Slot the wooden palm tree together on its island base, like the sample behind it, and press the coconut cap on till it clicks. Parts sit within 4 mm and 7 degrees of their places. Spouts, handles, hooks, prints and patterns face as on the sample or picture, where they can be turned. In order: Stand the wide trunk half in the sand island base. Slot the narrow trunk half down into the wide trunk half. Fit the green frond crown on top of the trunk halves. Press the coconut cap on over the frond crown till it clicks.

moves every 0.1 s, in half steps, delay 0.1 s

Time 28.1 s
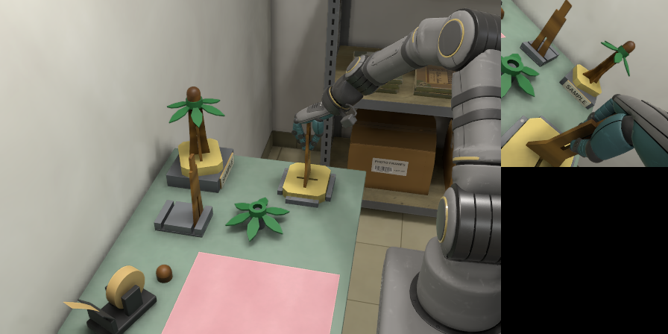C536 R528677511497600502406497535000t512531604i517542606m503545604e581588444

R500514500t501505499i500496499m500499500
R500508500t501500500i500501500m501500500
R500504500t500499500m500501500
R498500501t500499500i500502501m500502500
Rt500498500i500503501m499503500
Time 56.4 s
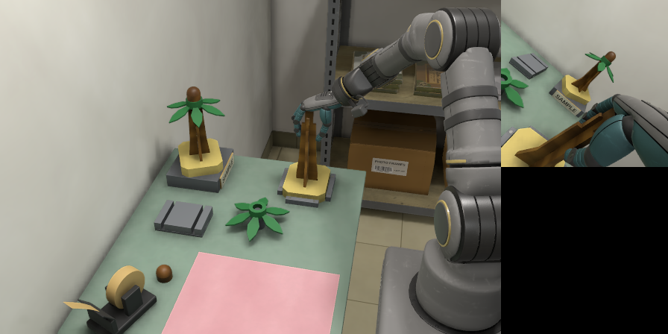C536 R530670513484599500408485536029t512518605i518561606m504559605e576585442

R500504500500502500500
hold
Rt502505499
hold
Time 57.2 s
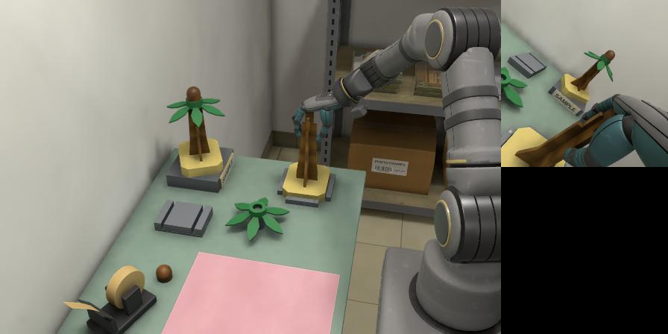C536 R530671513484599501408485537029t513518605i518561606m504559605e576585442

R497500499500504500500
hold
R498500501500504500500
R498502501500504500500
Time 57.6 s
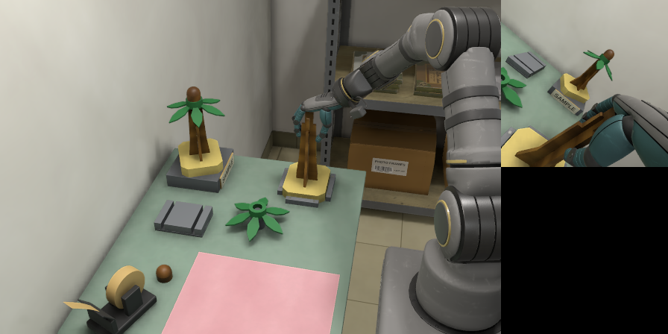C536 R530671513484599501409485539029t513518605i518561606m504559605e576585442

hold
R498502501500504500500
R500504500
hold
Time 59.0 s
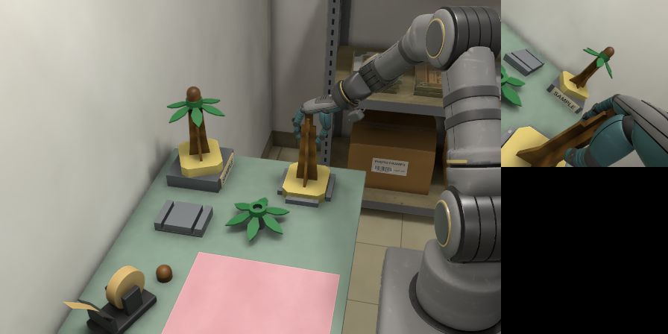C536 R529672512485599503410485540029t513518605i518561606m504559605e576584441

R498512494
R497516497
R497520499
R497524499
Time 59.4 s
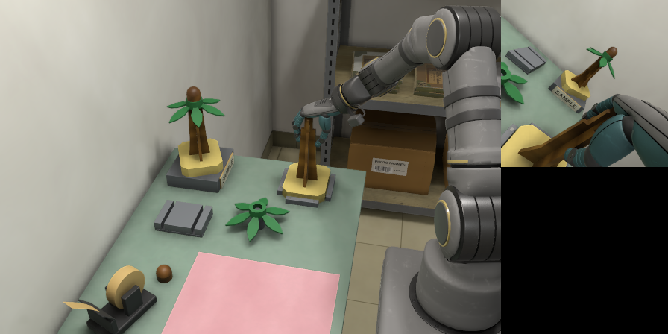C536 R529674512485599504410485540029t513518605i518561606m504559605e576585441

R497524499
R499520498
hold
hold
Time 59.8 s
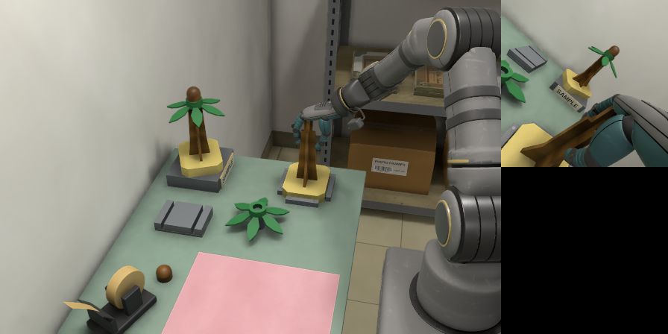C536 R529675511485599505410484540029t512519604i518562606m504559605e576585442

R498518501t500505499
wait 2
R498512501t501503500i500498500
R498506501t501500500i500500501
R498502501t500499500i500501500m500501500
R498500501t500498500i500501500m500502500
Rt500498500i500502499m500503500
R500498500t500497500i500503500m500504500
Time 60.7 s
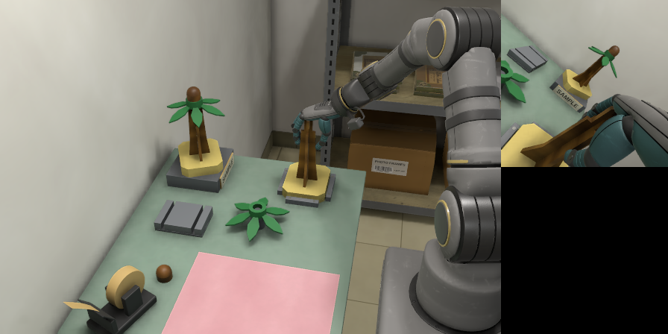C536 R529675511485599504410485540033t512516604i518563606m504561605e576585442

R500484500t500492500i500508499m500509500
R500466500t501488500i500512500m500513500
R498442501i500509500
R497424499m500506500
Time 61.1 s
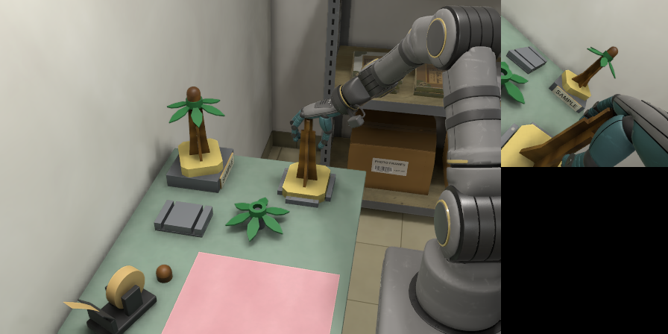C536 R529672511485599504410485540052t512508604i518573606m503571605e576583440

R498414501502500499500
R497412497502496499500
R486428484502480499500
R471450466504460501500
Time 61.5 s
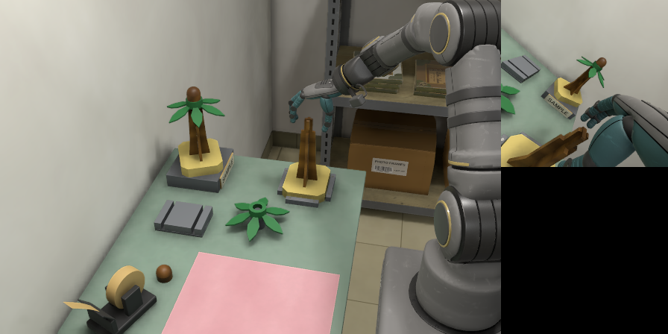C536 R529658511485599505409485539059t513504604i518575606m503575605e575579434

R452496442506438500500
R436534425509422501500
R428562415509412501500
R427572413509410501500
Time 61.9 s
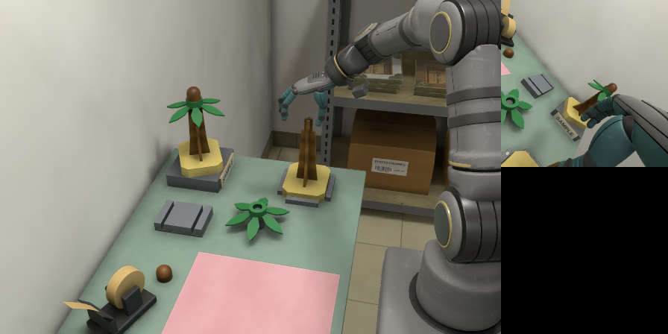C536 R522658502484599504401484506059t513504604i518575606m503575605e574581436

R427574411509410501500
R427576411509410501500
R427578413506414500500
R434580421506422500500
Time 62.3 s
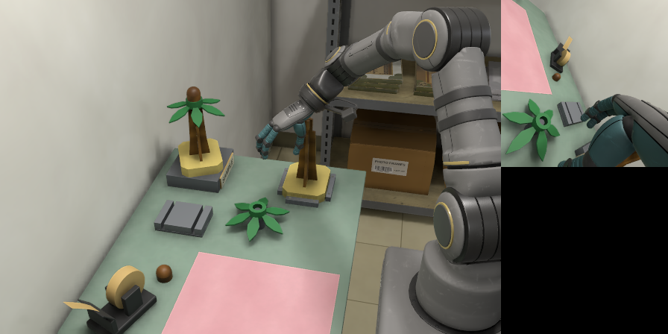C536 R510670488483598500411485456059t513504604i518575606m503575605e568588443

R452574442504440501500
R473562465504460501500
R488540485
hold
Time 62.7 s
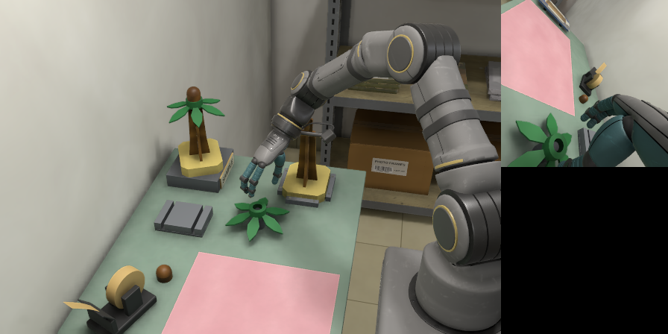C536 R502681479483599497430486430059t513504604i518575606m503575605e563595448

hold
R500502500500498500500
hold
hold
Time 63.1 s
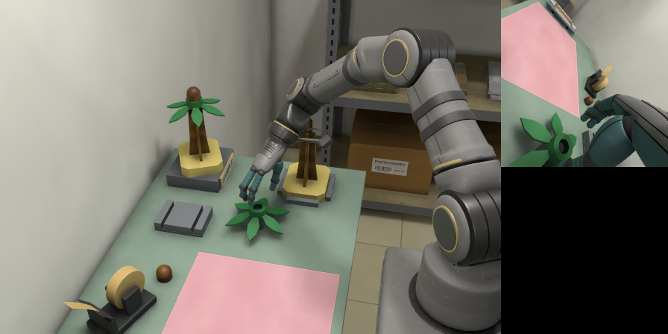C536 R502683478483599497432486428059t513504604i518575606m503575605e563595449

hold
R496514499t500506500i500496500m500495500
R494528500
R491542499t500506500i500496500m500495500
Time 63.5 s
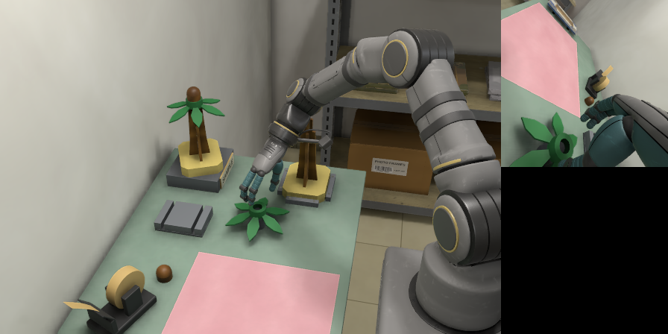C536 R502685478483599497432486428052t513508604i518573606m504571605e562597449

R491548499t500505500i500496500m500495500
R491544499t500505500i500496500m500495500
R493536498i500495500m500495500
R496522499t500504500i500495500m500495500
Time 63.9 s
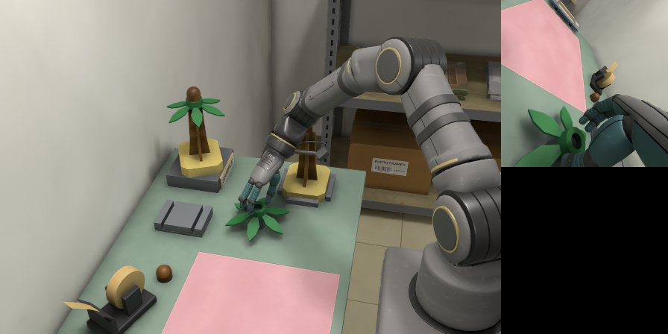C536 R501692478483599497432486428041t513513604i518568606m504566605e561601452

Rt500504500i500495500m500495500
Ri500495500m500495500
Rt499500500i500494500m500495500
Rt500499500i500494500m500501500
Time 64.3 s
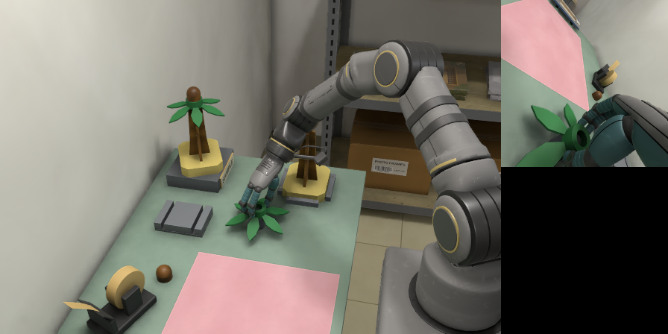C536 R500693478483599497432486428034t513515604i518562606m504561605e561602452

Ri500496500m500501500
Rt500506499i500498499m500499499
Rt501509499i499497499m500496499
Rt501507499i500498499m500497499
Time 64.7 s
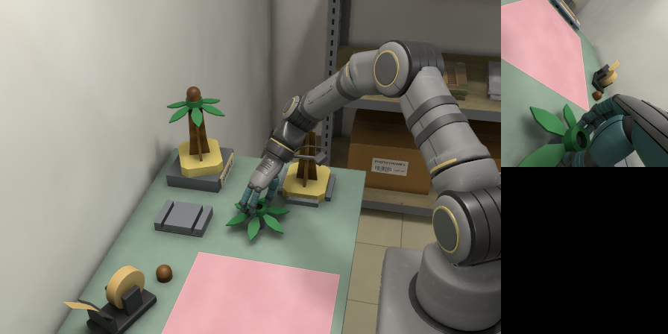C536 R500693478483599497432486428032t513516604i518560605m503560605e561602452

Rt500504500m500498500
Rt500505500
hold
R498494501
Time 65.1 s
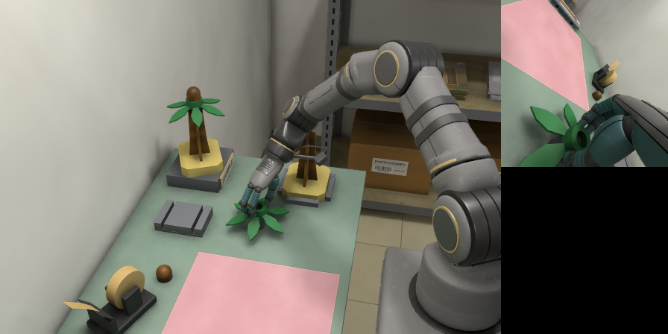C536 R500693478483599497432486428032t513515605i518560605m503560605e561602452

R498480501
R498464501500502500500
R500450500500504500500
R502430499500510500500
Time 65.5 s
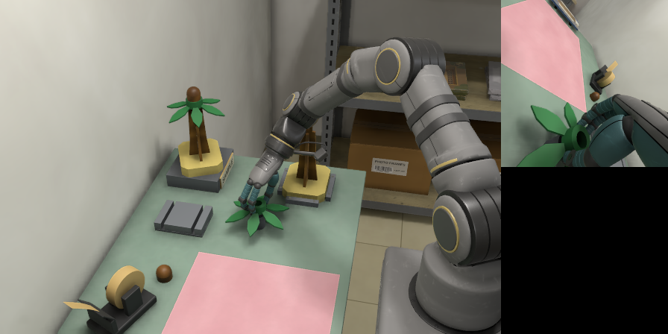C536 R500689478483599497432486428032t513516605i518560605m503560605e561599451

R505408502500516500500
R515388507500530500500
R531374515500546500500
R550378527500562500500
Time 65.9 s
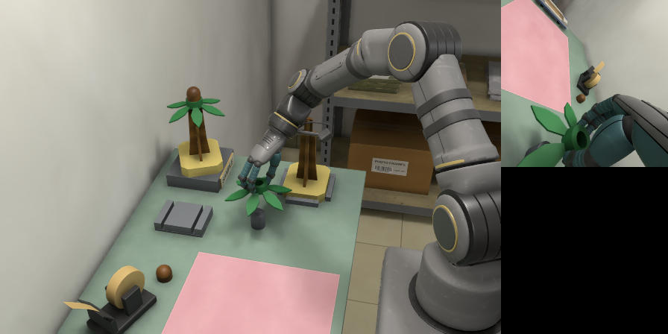C536 R503670480483599501419487442032t513516605i518560605m503560605e566588443

R570394543500572500500t501506499i499496500
R584410564500576500500t501508498i499495499m500496499
R586420582500574500500
R582424596500568500500
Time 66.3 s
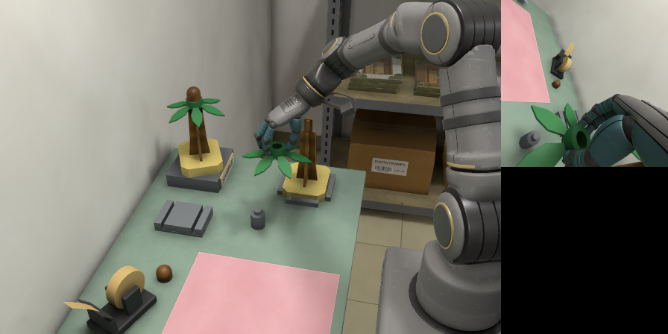C536 R514657488484599507404487475032t513516604i518560605m503560605e573577431

R575426605500562500500t500507499
R564444605500556500500t500506500i500497500m500498500
R554480595500556500500
R538514573500548500500t500507499
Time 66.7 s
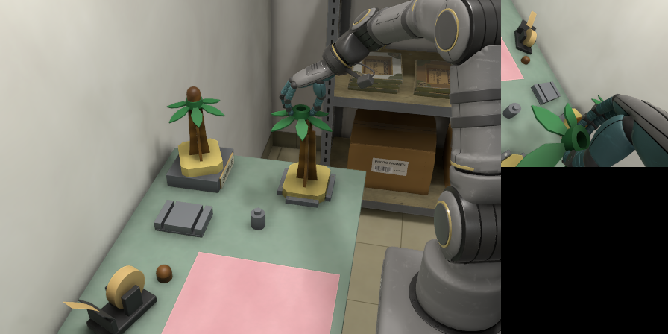C536 R526647505487599512401486508032t513515605i518560606m503560606e575576430

R522534545500534500500m500497499
R509534520500520500500t500507499i500496499
R502524506t500506499
hold
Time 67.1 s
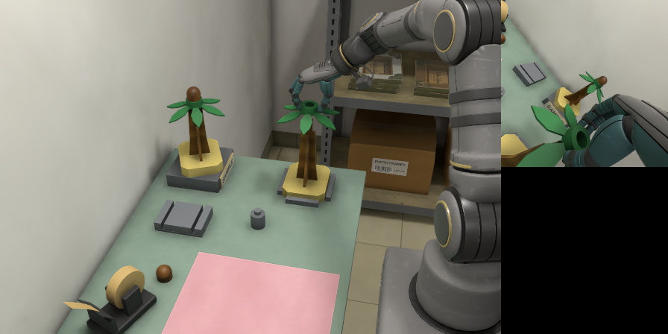C536 R529652511489599513404486523032t513516605i518560605m503560605e575577432

hold
R498500501502500499500
hold
hold
R497504499501500497500
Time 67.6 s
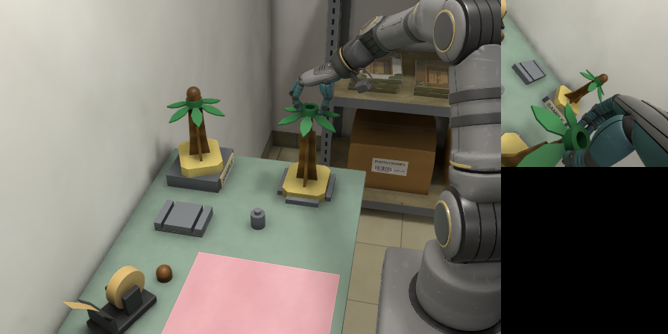C536 R529653511489598514404486524032t513515605i518560605m503560605e575577432

R496510499502502495500
R495514498502502495500
R496514499502502495500
R497516499
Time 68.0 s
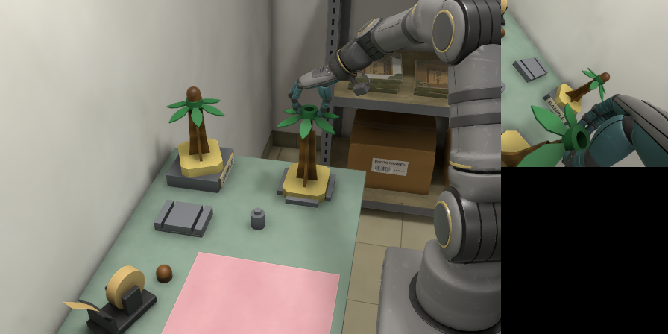C536 R528654511492599515404488524032t513515605i518560605m503560605e575577432

R498516501501500497500
R497522499
R500526500
R500532500
